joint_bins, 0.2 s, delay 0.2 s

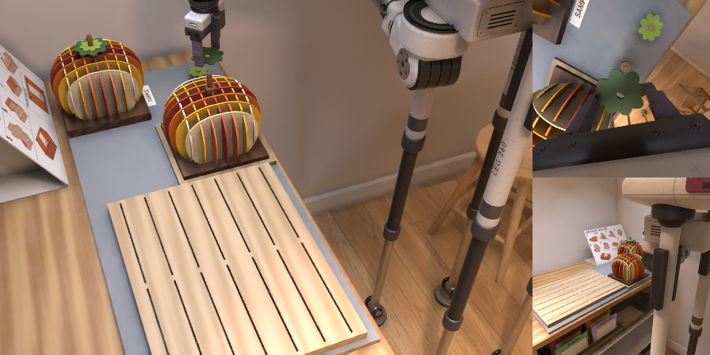R joints 98 97 -85 97 -82 94 -136, 583 -396 155, 0 0 -100, -70 -71 0, 73. Torso joints 680. Base. Camera 926 901 1016, -26 -68 -69, -94 35 1

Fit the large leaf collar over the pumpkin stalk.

121 136 137 138 139 132 148 146 128 128 128 128
